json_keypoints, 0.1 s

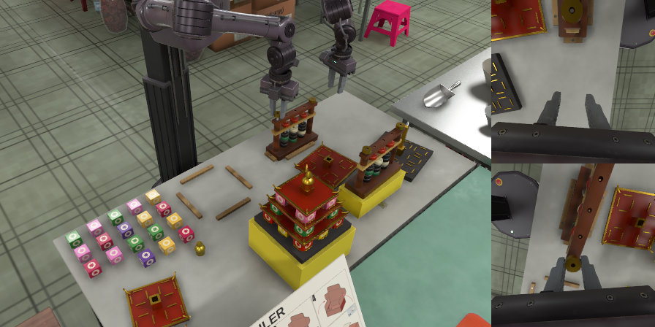R 453 -123 999, 0 0 -100, 100 2 0, 23. L 551 135 988, 0 0 -100, -90 44 0, 38. Base. Camera 933 -1152 1812, -37 64 -67, 86 50 0
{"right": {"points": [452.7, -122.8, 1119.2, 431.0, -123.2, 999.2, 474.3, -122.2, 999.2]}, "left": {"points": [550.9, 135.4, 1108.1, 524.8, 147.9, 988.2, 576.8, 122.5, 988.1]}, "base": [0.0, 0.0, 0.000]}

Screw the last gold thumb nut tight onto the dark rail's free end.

{"right": {"points": [452.6, -122.5, 1116.3, 441.8, -122.8, 996.3, 463.2, -122.2, 996.3]}, "left": {"points": [551.2, 135.4, 1108.0, 525.1, 147.9, 988.1, 577.1, 122.5, 988.0]}, "base": [0.1, 0.0, 0.000]}
